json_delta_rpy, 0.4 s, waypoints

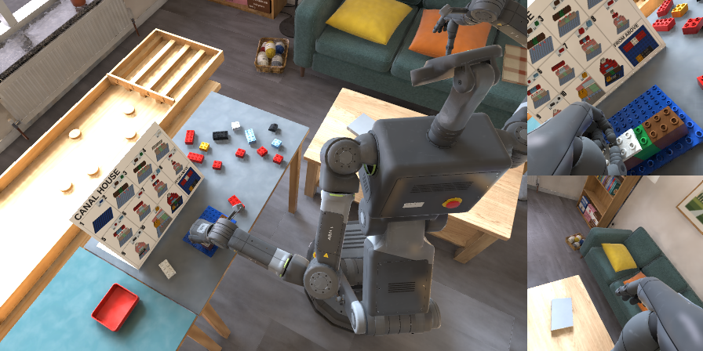R 451 -187 421, 0 1 -100, 100 0 0, 96, tips 15 -12 123, 21 106 124, 4 106 125, -13 107 122, -28 104 102. L -21 630 48, 1 2 -100, -57 -82 -2, 0, tips 18 -36 104, 19 -57 105, 7 -43 75, -10 -40 66, -22 -39 59. Base. Camera -508 416 1207, 53 1 -85, -5 -100 -4

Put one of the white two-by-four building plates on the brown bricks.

{"right": {"position": {"x": 0.6, "y": 4.5, "z": 0.5}, "rotation": {"roll": -0.2, "pitch": 0.0, "yaw": 0.0}}, "left": {"position": {"x": -0.7, "y": -1.8, "z": 2.5}, "rotation": {"roll": -0.9, "pitch": 0.5, "yaw": 0.0}, "thumb": {"thumb_x": 0.0, "thumb_y": -7.4, "thumb_z": -1.6}, "index": {"index_x": 0.0, "index_y": 4.9, "index_z": -0.5}, "middle": {"middle_x": 0.0, "middle_y": 0.0, "middle_z": -3.0}, "ring": {"ring_x": 0.0, "ring_y": 0.0, "ring_z": -3.0}, "little": {"little_x": 1.0, "little_y": 0.0, "little_z": -2.0}}}
